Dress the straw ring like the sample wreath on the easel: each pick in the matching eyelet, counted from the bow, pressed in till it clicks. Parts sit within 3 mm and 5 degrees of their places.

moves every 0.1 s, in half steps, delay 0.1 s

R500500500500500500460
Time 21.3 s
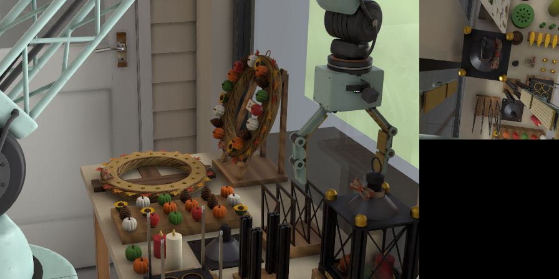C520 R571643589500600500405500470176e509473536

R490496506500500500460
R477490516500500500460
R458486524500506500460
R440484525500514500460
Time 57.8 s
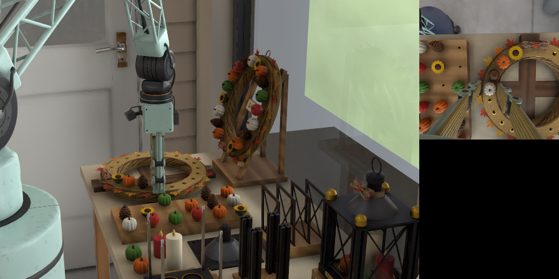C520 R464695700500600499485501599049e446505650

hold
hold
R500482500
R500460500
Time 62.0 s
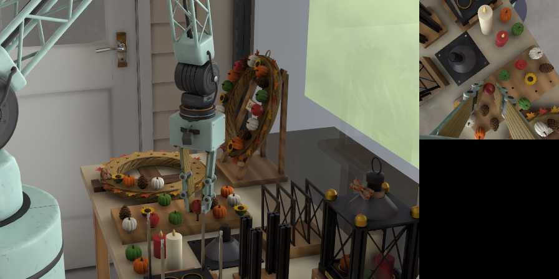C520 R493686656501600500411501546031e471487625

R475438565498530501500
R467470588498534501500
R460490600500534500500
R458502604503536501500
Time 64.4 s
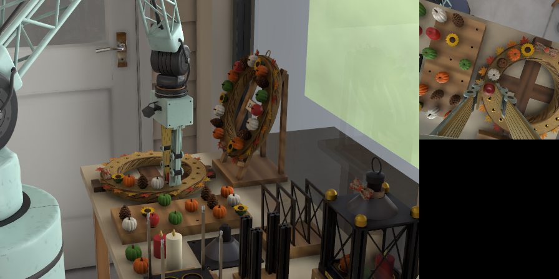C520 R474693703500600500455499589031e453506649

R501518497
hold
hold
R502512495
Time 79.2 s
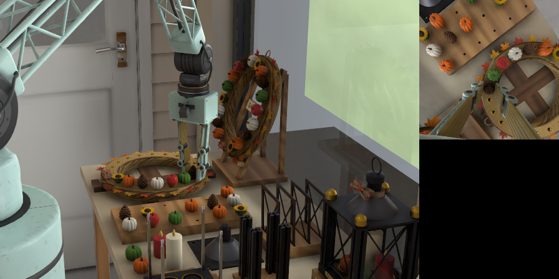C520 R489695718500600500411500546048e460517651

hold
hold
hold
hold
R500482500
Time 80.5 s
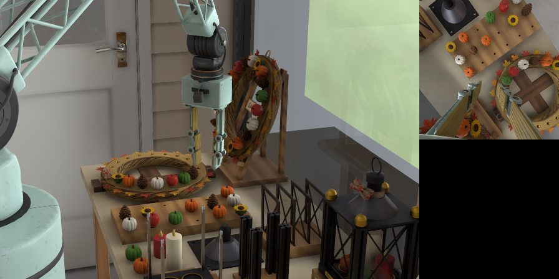C520 R502680704500600500410500544049e467503639

R558514435497496499500
R545522449497496499500
R530524464
R519524480499498498500
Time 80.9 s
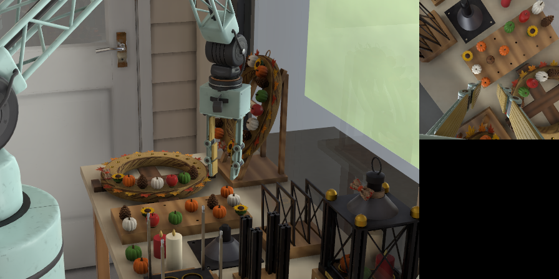C520 R512684692499600500409499541049e476503635

R507518492
R501510497
hold
hold
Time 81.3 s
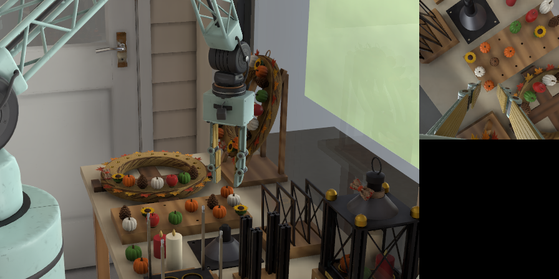C520 R513687691500600500409500541049e477505635

hold
R501514502
R501530502
R501540502
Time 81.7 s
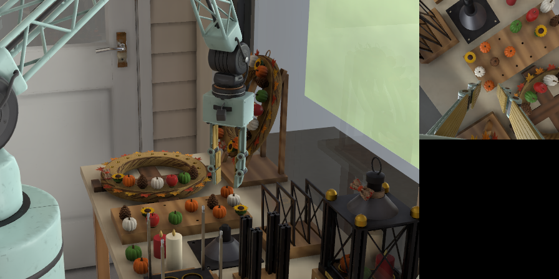C520 R513689691500600499409500541049e477507636

R499540503500500500460
R498532501500500500460
R500520500500500500460
R499508498502500499460
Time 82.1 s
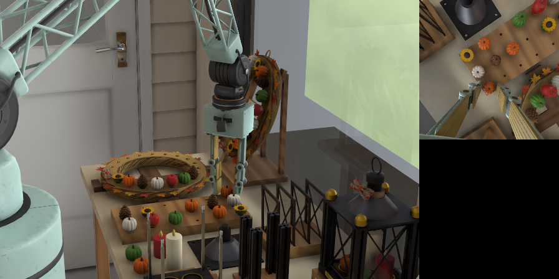C520 R513696692499600499409500541035e479513639

R499502498502500499464
hold
hold
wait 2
R500482500
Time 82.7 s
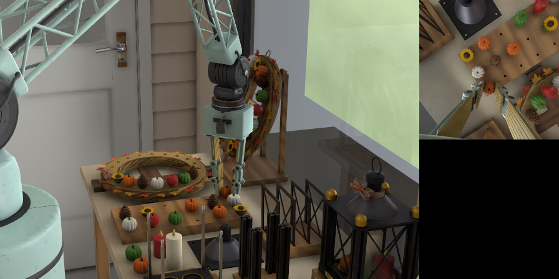C520 R513696692500600500409500541034e479512638

R501458502
R497428506500498500500
R492412518498494501500
R477420541497488502500
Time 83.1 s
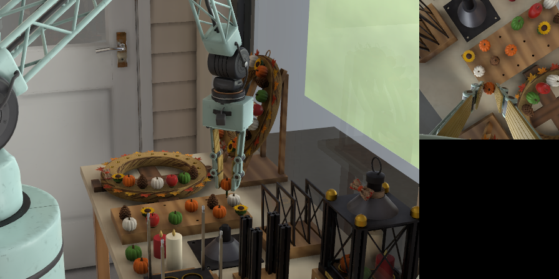C520 R513685693500600501408500540034e475502635

R464442566498486501500
R451472585497484499500
R446492595500482500500
R445506598502482499500
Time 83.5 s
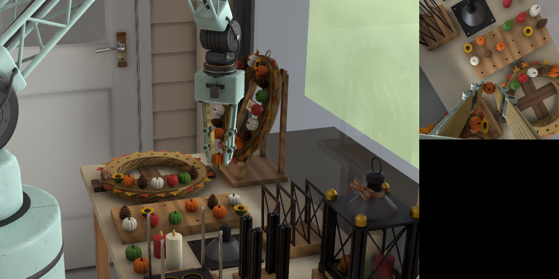C520 R505674707500600498404501530034e465503641

R449512589503484501500
R459518574503488501500
R470528556504490503500
R482530533505494502500
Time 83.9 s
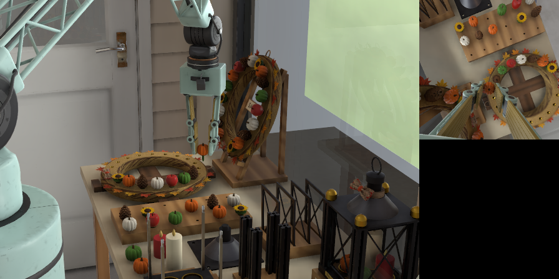C520 R495677725500600497402501519034e459513650

R490522515
R496510505
R500504500
hold
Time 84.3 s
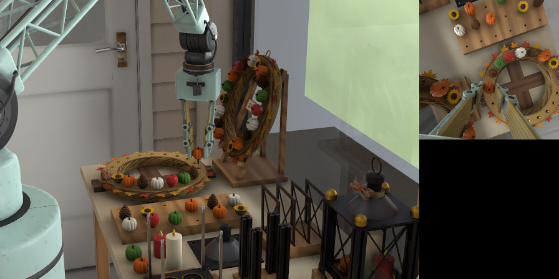C520 R493681728500600500402500517034e459514651

hold
R501516502
R500530504
R500540504
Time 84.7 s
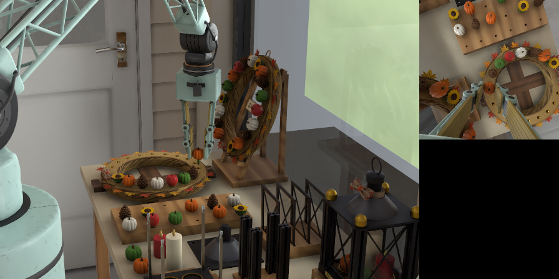C520 R493683728500600499402500517034e459517652

R500536500
R500532500
R500528500
R499526498
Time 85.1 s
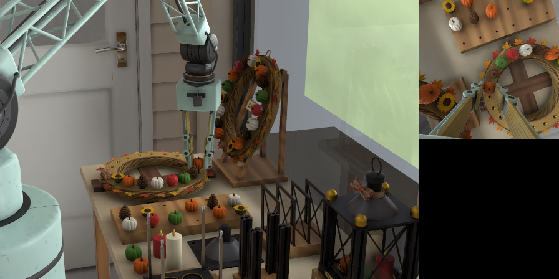C520 R493691728499600499402500517034e460522654

R501524497
R500520500
R502520499
R502522499
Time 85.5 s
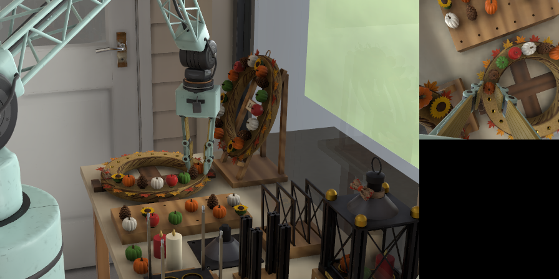C520 R493694728500600499402500517034e460524654

hold
hold
R502514499
R502508499500500500515
hold
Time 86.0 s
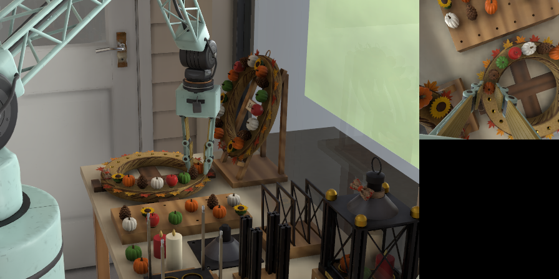C520 R493694728500600500402500518034e460524654

R502506499
hold
hold
hold
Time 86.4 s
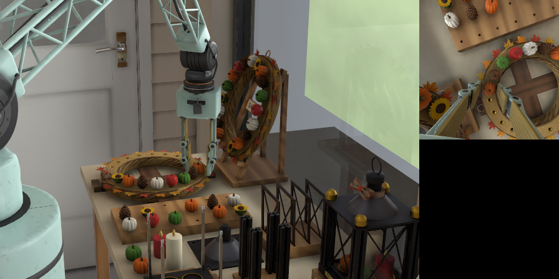C520 R493694728500600500402500518049e460524654

hold
hold
R500480500
R502458499
R506440490
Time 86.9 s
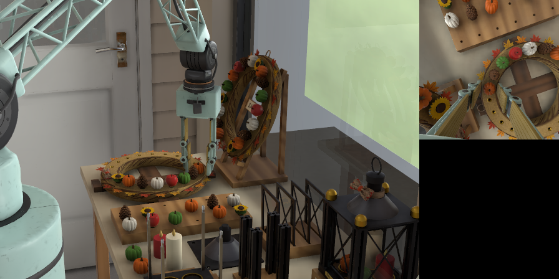C520 R493692728500600500402500518049e460521653

R512442473498504501500
R527456441498508501500
R539472414498510501500
R547488400498512501500
